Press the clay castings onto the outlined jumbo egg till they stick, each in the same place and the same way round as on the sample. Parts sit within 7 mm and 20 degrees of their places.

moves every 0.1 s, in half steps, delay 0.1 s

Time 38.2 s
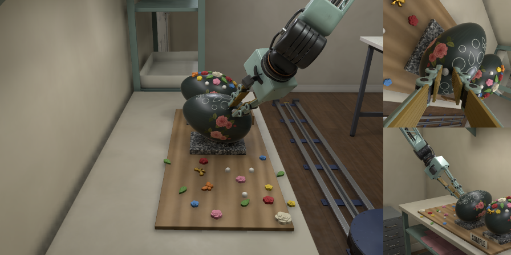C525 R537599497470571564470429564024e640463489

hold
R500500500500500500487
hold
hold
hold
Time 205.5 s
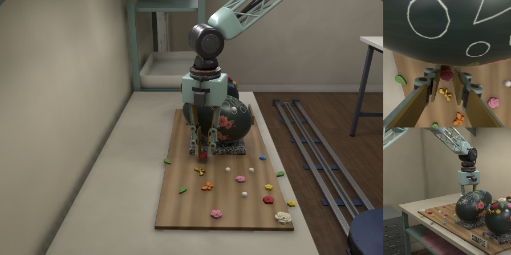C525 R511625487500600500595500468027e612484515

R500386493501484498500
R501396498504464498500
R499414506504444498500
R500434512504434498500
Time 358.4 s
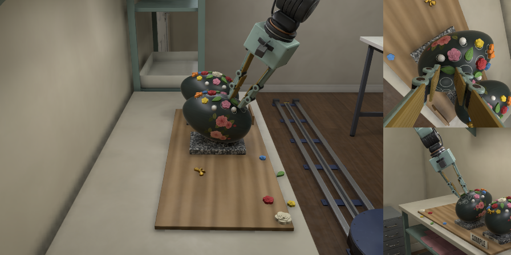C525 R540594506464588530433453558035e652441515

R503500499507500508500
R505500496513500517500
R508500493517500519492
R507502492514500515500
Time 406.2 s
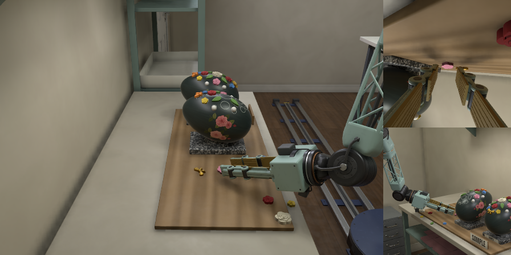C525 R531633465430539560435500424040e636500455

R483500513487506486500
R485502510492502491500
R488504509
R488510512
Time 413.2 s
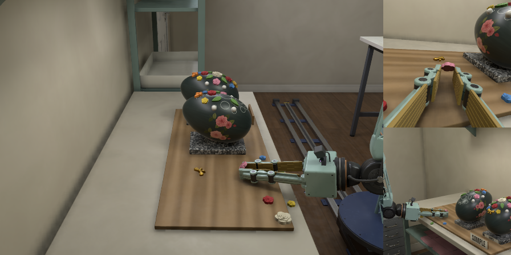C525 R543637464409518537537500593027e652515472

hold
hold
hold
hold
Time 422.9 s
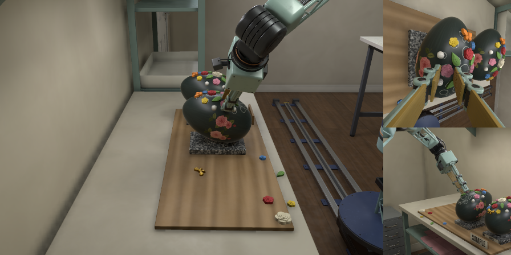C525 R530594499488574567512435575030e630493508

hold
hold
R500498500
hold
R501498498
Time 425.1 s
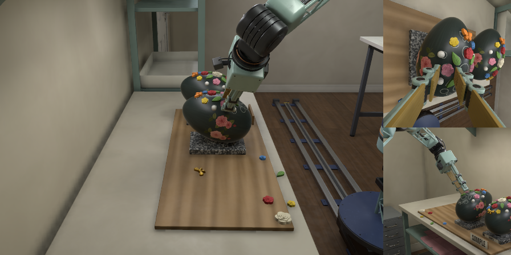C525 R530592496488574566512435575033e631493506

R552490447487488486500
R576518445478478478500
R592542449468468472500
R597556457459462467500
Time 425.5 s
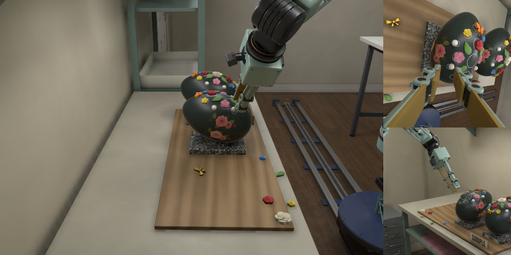C525 R543593485489582556495443582030e640480507

R592566461455458467500
R586574467451454469500
R583580469451454474500
R569586477455460478500
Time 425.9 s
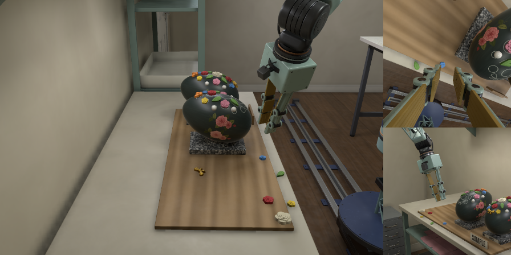C525 R562608477493596527457473586030e648464516

R554590483462466482500
R533580491470476487500
R518570497479484492500
R507552500487492495500
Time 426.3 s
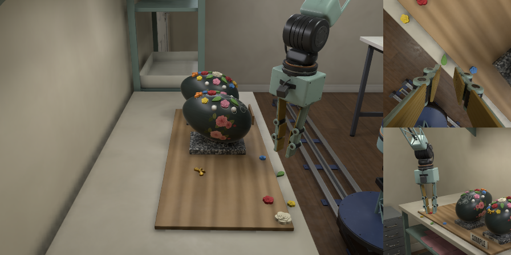C525 R572625473499600504437496577030e645463521

R502534501
R499516502
hold
hold
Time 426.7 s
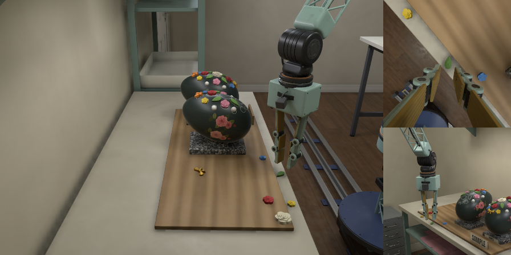C525 R573632473500600500435500576030e643465521

hold
R500518500500500500496
R500532500
R500536500
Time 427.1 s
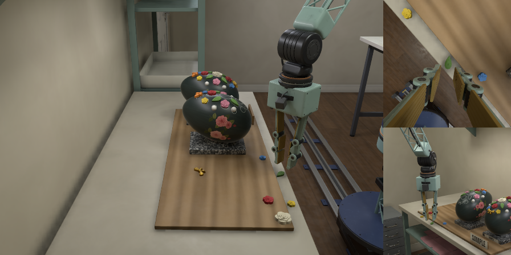C525 R573635473501600500435500576030e641467520

R500522500
R500514500
R500510500
R500506500
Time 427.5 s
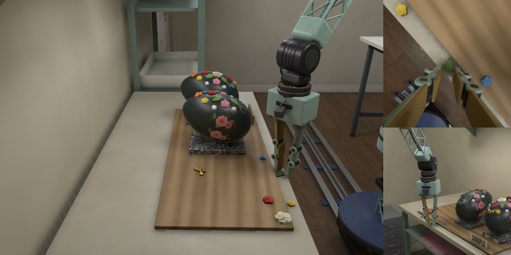C525 R573639473501600500435500576026e640470519

hold
R500500500499500502487
hold
hold
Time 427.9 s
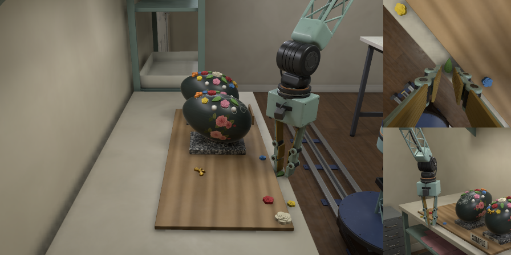C525 R573639473500600500435500576020e640469519

hold
R500492500500500500494
R500478500
R493460500
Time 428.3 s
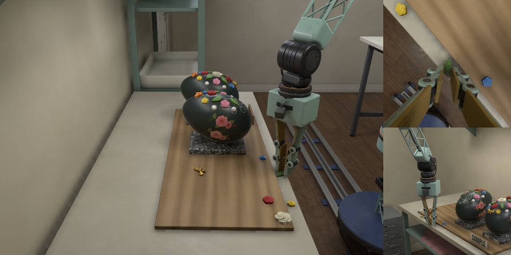C525 R572638473500600500435500576016e641468520

R480448502
R461454503
R438478503
R436508502
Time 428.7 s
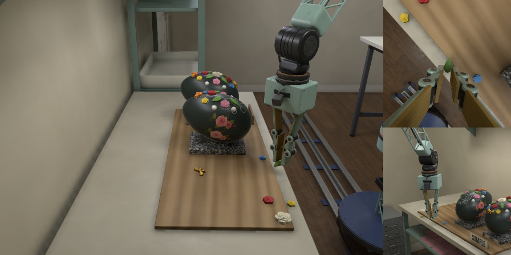C525 R567628474499600500435500576016e640467523

R460534502
R484540500
R496534500
R500518500
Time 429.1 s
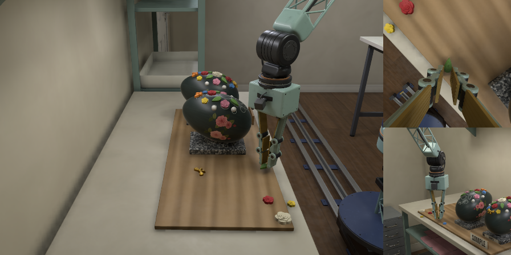C525 R559634474500600500435500576016e635474522

R500508500
R500502500500500500512
hold
hold
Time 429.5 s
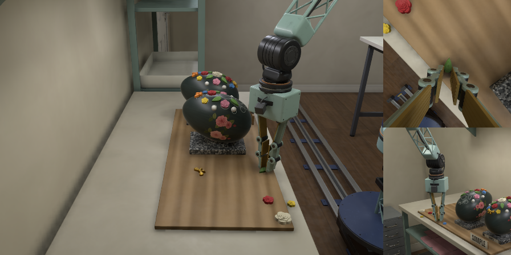C525 R559636474499600500435500576020e635474522

hold
hold
hold
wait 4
R502482501
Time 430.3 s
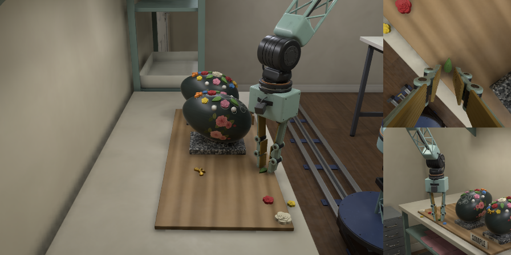C525 R559636474500600500435500576028e635474522

R500464500501494498500
R498462499500472500500
R493480496500448500500
R494490499501436498500
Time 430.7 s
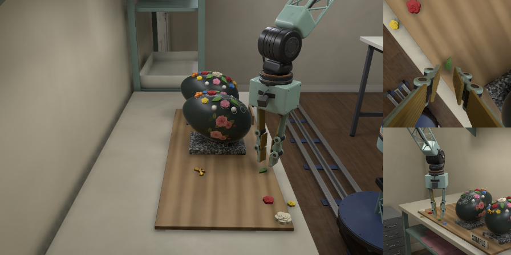C525 R559630474500600500421500561028e637471523

R492492498501432498500
R492492498500432500500
R495492497500432500522
R495494497500432500500
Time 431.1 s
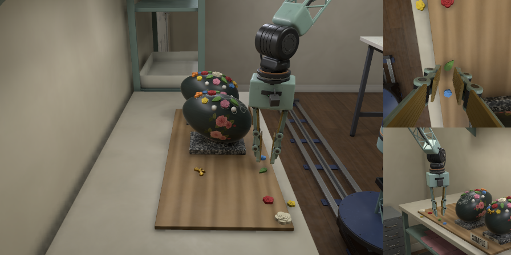C525 R557628474500600500401500514028e636471523

R492496498500432500500
R492494498499432502500
R492494498499432502500
R492496498500432500500
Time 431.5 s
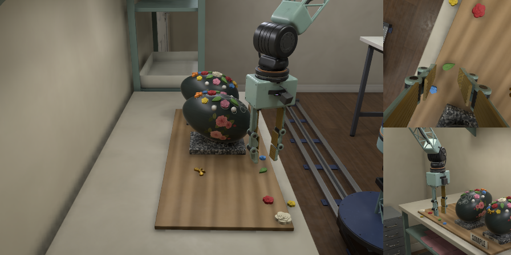C525 R556627473500600500407500463050e636471523

R490502497500436500500
R494512499500458500500
R498518499500482500500
R500516500
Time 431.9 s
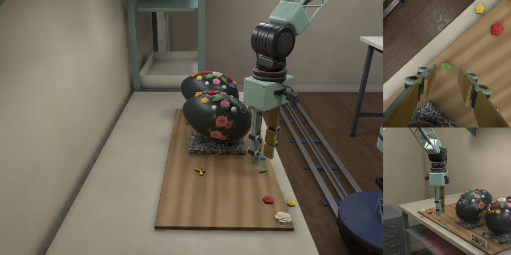C525 R554629473500600500424500435050e634474522

hold
hold
R500500500500500500500
R500504500500500500494
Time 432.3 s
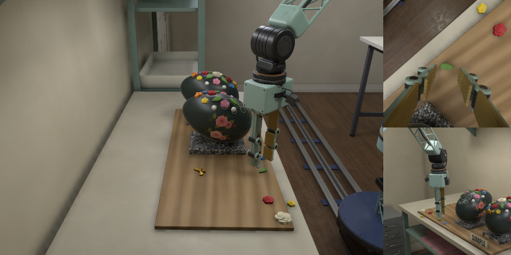C525 R554629473500600500424500435050e634474522

R498512499
R498522499500498500500
R498526499
R500522500
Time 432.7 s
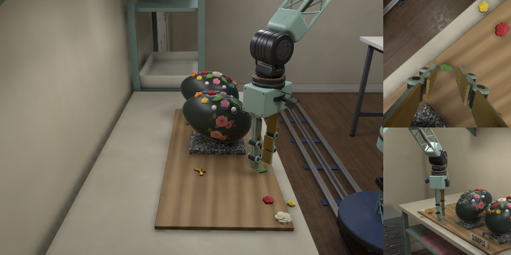C525 R554634473501600500425501434044e633476521

R500516500
R500510500
R500506500
R502502501500500500485
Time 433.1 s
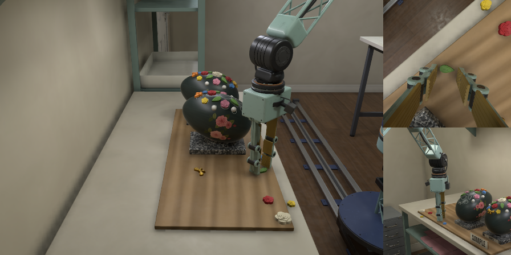C525 R554636473500600500425500434044e632478521

hold
hold
hold
hold
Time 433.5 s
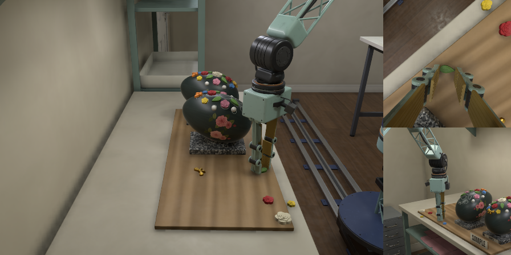C525 R554636473500600500425500434033e632478521

hold
R500496500500500500495
R500480500
R500460500499504502500
R501438503498520503500
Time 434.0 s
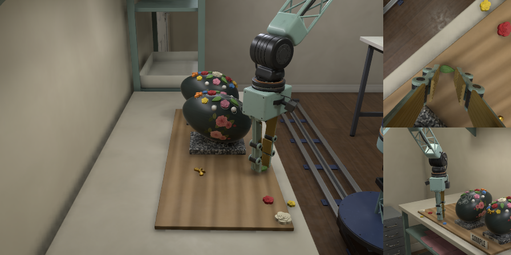C525 R554632473500600500424500435033e634475522

R500424507496538502500
R501424514494554503500
R498432520493562505500
R498442524491566504500
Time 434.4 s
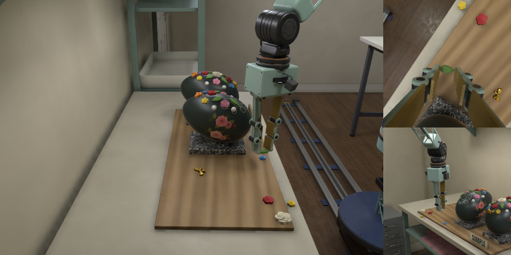C525 R554616475495600496406494467033e641463528

R498448527491566504500
R497456529489566503500
R499460530489566503500
R496464530488564500500
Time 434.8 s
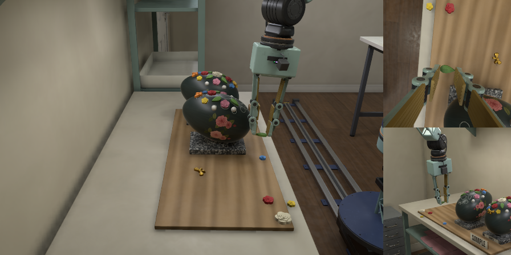C525 R554606481489599491402490518033e647453536

R496466530487564499500
R495466532486566501500
R497468533484566500500
R496472535484564500500
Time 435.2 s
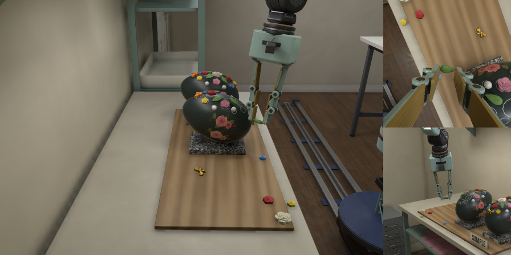C525 R553599488483598487423495563033e651445543

R495474536482564499500
R494474538480564498500
R494476538481564496500
R491478539480562495500
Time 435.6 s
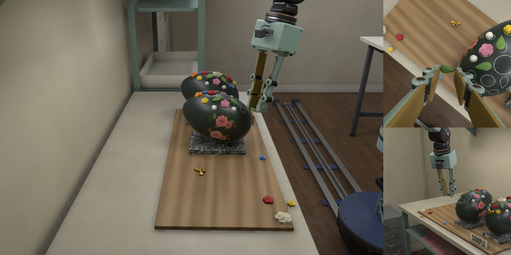C525 R552593496477596483462507592033e656439550

R491480539480562495500
R492480542477562496500
R490480545475562495500
R488482549474562494500
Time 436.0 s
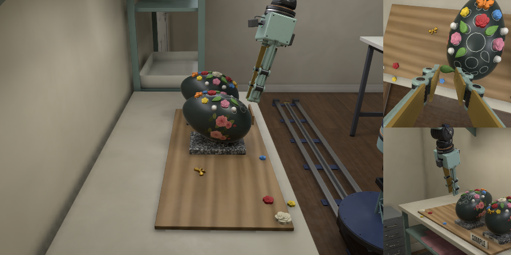C525 R550589507470593478514527595033e659435557

R489484551475562492500
R485486554475560492500
R480492558475558492500
R477502556475552492500
